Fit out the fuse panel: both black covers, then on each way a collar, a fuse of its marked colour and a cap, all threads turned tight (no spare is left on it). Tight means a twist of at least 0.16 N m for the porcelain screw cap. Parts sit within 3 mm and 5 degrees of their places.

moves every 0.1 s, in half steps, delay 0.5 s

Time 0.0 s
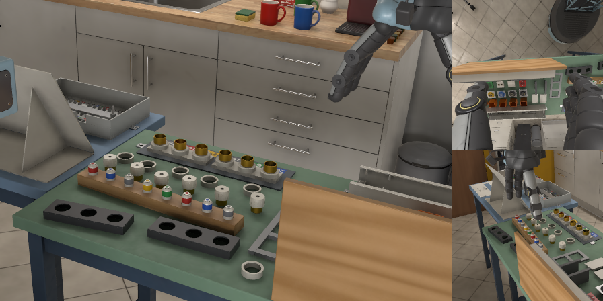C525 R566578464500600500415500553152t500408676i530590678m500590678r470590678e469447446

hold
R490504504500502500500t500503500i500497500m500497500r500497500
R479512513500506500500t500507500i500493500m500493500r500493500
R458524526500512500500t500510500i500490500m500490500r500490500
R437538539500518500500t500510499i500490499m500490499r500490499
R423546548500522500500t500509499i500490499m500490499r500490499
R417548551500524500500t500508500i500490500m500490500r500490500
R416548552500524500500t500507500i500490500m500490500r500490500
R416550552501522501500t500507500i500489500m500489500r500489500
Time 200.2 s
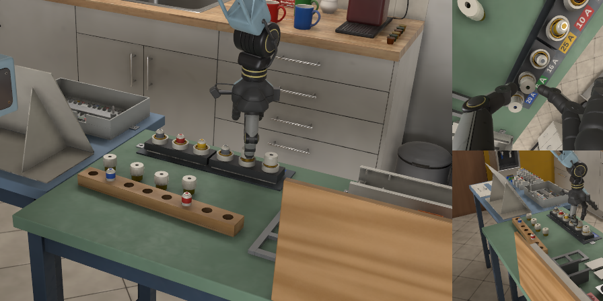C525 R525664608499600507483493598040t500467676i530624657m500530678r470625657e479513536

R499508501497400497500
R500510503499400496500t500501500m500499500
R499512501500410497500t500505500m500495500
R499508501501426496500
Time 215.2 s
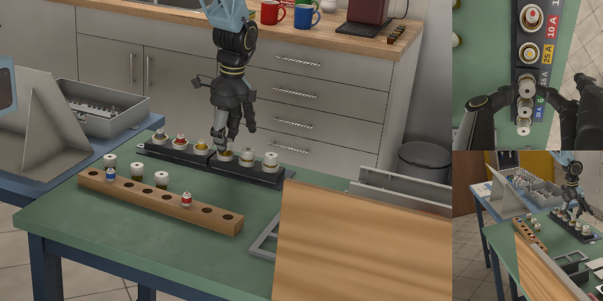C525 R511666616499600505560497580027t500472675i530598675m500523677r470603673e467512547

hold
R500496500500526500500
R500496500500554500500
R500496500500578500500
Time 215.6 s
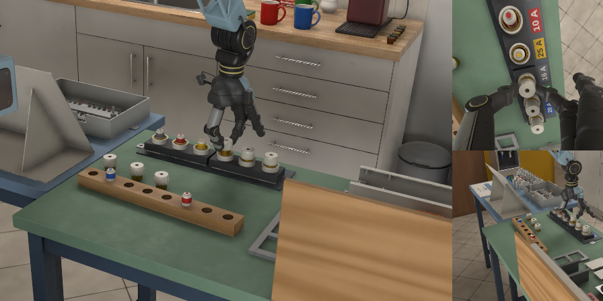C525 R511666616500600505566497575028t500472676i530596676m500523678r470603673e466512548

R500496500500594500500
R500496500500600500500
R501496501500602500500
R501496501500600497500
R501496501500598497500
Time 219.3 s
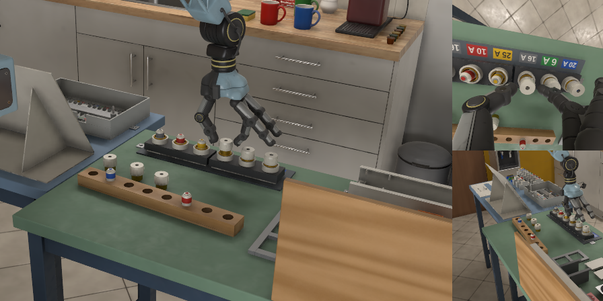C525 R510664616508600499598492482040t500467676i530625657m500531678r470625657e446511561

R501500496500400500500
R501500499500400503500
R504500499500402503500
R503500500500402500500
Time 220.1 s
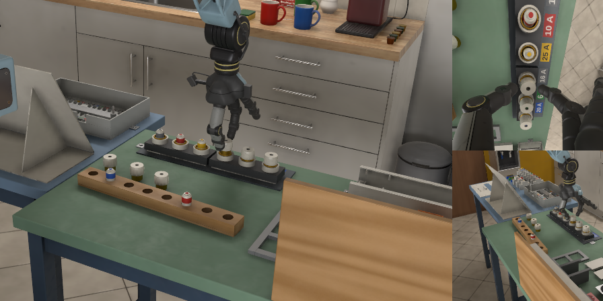C525 R511664615503600507528493596040t500467676i530624657m500531678r470625657e469508544

R501500501500406500500
R500500503500406500500
R500502503499406501500
R501502501500406500500
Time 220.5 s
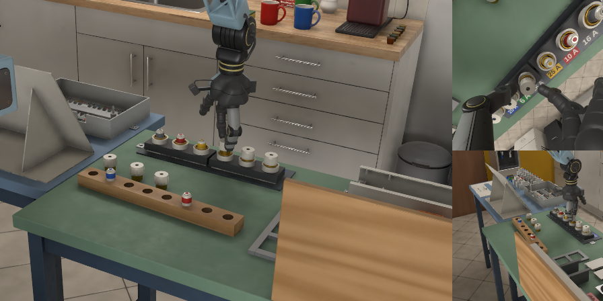C525 R511664616496600506452493587040t500467676i530624657m500531678r470625657e478513536

R500504500500408500500
R499504501500408500500
R497506503499406501500t500501500m500498500
R500504503500414500500t500504500m500495500e511532494
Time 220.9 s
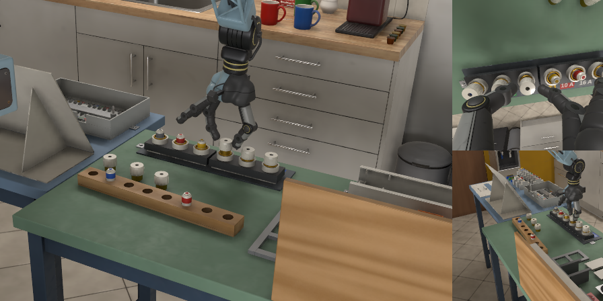C525 R511663616493600503411493544040t500467676i530624657m500531678r470625657e485519531

R499504501500426500500t500508500m500494500
R500502500500452500500t500505500m500494500
R499502501500480500500t500505500m500494500
Rt500502499m500494498
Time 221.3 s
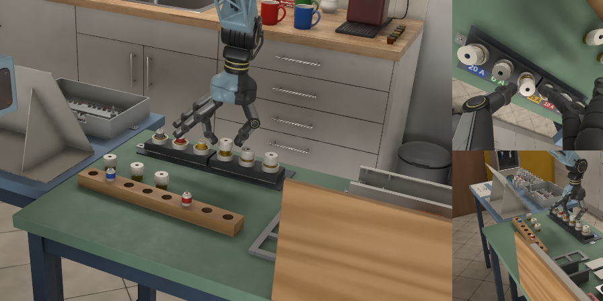C525 R511664616493600497405492469039t500468676i530624657m500530678r470624657e487526529

Rt500506498i500494505m500488496r500494505
R500500500500502500500t500511496i500493506m500482493r500493506
R500500500500524500500i500492506r500493506
R500500500500550500500t500512497i500492506m500482494r500492506
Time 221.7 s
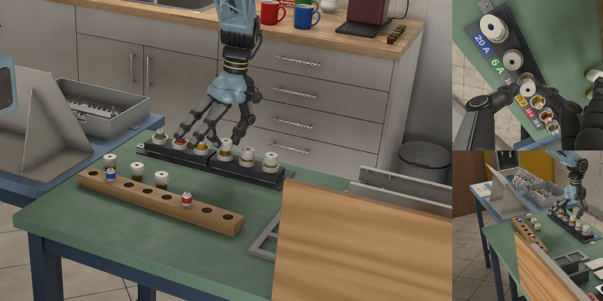C525 R511665616494600495418492444030t500472676i530624657m500526679r470624657e488529529

R499500499500574500500i500492506r500492506e483472517
R500500497500588500500i500492505r500492506e473458524
R499500499500594500500t500511496i500492505r500492505
R499500499500594500500i500492505r500492505
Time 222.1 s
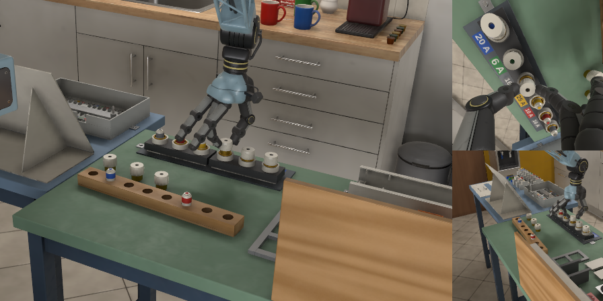C525 R511665616494600495415492449028t500473675i530618662m500524678r470618662e488529529

R500500497500594500500i500492505r500493504
R499500499500594500500i500492505r500493504
R499500499500594500500
R497500497500596500500
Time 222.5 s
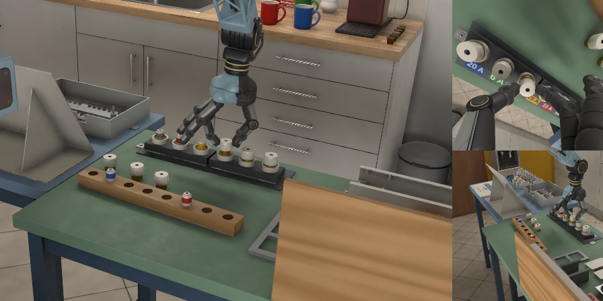C525 R511665616492600500400492506027t500473676i530608669m500524678r470609669e484522533

R496500499500596500500i500498501r500497501
R496500499500598500500
R497500500500598500500
R497500500500598500500r500497501
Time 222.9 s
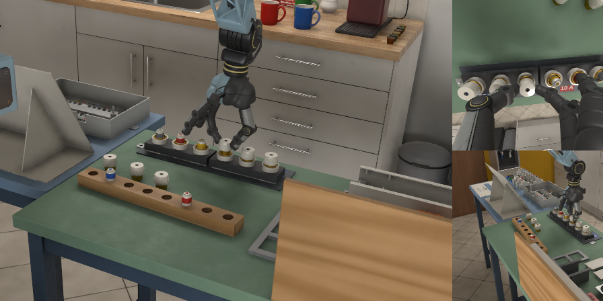C525 R511665616495600506433492574027t500473675i530599675m500524678r470600674e480516536

R496500501500598500500
R496500501500598500500
R496500501500598500500
R497500503500598500500
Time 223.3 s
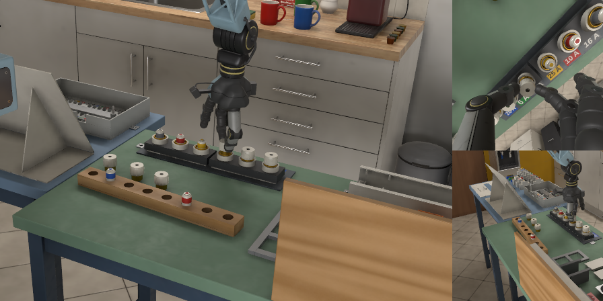C525 R510665616500600508499492600027t500473675i530598676m500524678r470598675e472511542

R497500503500598500500
R497500503499598501500
R497500503499598501500
R497500503499598499500
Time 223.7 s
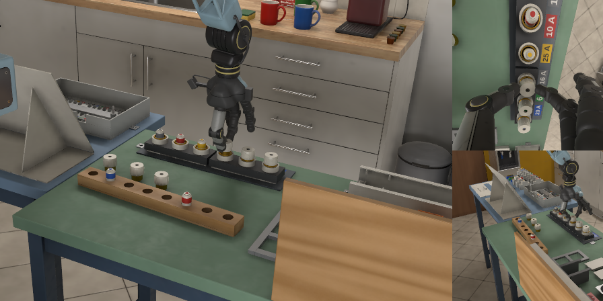C525 R510665616505600507565492576027t500473675i530598676m500524678r470595676e461509551

R499500504499598499500
R499500504500598500500
R500500503500596500500
R500500503500594500500
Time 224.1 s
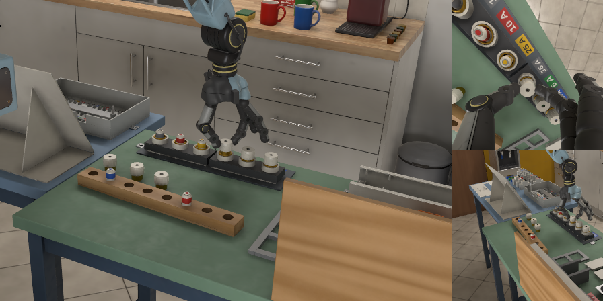C525 R510665616507600502597493523027t500473675i530598676m500524678r470595676e450511559

R500500503500594500500
R500500503500594500500
R501500501500594500500
R501500501501594501500
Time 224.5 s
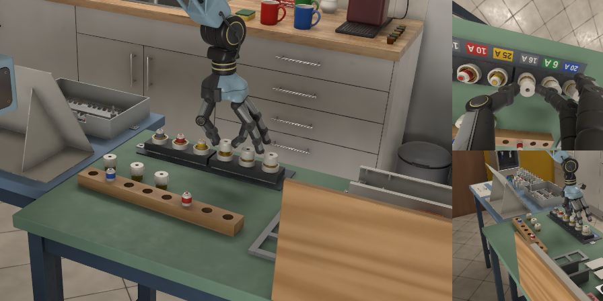C525 R511666616507600497588492453027t500473675i530598676m500524678r470595676e440516566

R500500500501596501500e475542517
R501502499500600500500e451560525
R500500500500594500500t500506498m500490497e451566525
R500500500501582501500t500501500m500499500
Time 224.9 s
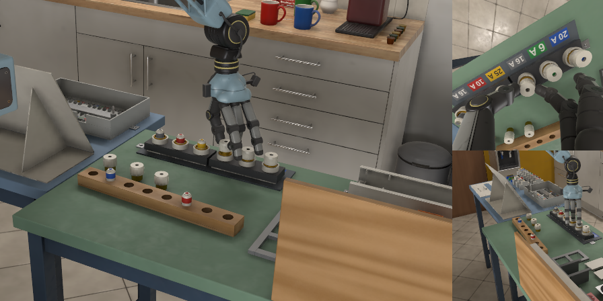C525 R511666616504600493538492408027t500474675i530598676m500524678r470595676e435523569

R500500500501560501500t500499500m500501500
R500500500500530500500t500499500
Rt500499500m500500499
Rt500498500
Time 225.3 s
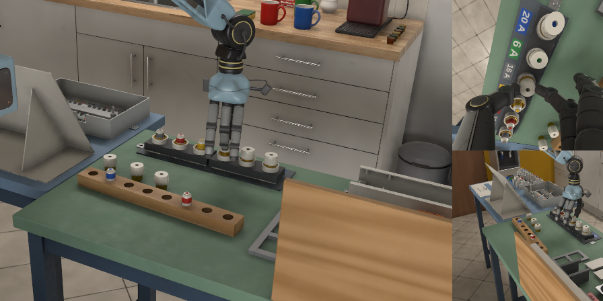C525 R511666616498600492469492405027t500474675i530598676m500524678r470595676e427533573

Rt500495500m500503500
Rm500504500
Rt500498500
R500500500500486500500t500499500i500512493r500513493
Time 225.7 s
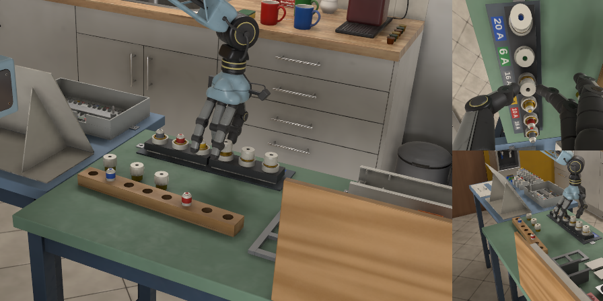C525 R511666616496600494444493418031t500472675i530598676m500527679r470595676e426535573

R500498500499460501500i500519488r500520489
R499494499499436501500t500499500i500520487r500520488
R499494499500418500500i500515489r500516489e527452487
R499492499500410500500i500509492r500511491e539438480
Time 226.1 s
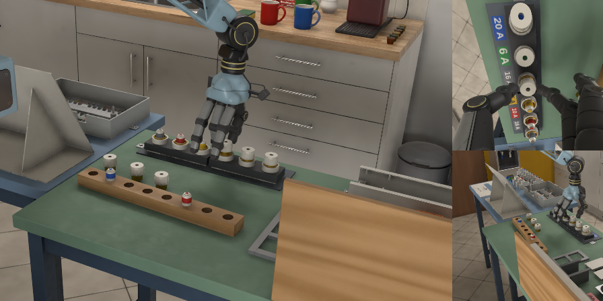C525 R511666616496600494444493417038t500468675i530598676m500530678r470595676e426535573

R500492500500406500500i500506495e529446481
R499498499500406500500r500503497
R496500501500406500500
R499500499500406500500r500503497
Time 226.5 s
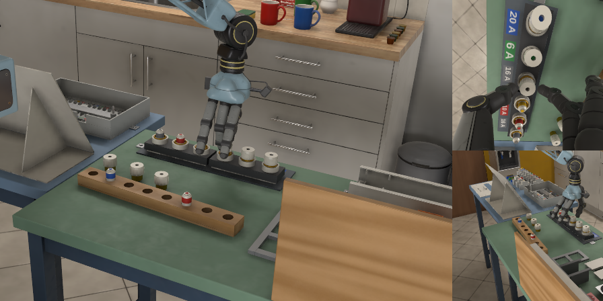C525 R510665616499600492491492401040t500468675i530620661m500531678r470619662e429531572

R500498497500406500500r500503497
R500498497500406500500
R499500499500406500500r500503497
R500500497500406500500
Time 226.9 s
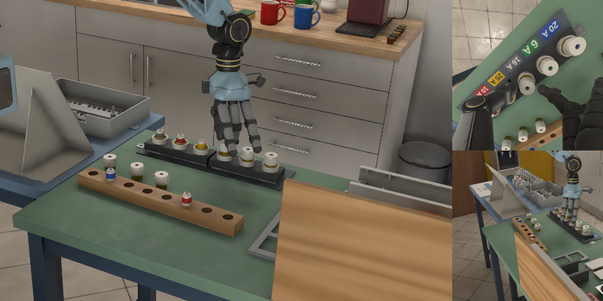C525 R510665616504600493549492413040t500468675i530625657m500531678r470620661e434522569

R501498499500408500500r500503497
R500498497500406500500r500506494
R500500497500404500500
R503500497500402500500
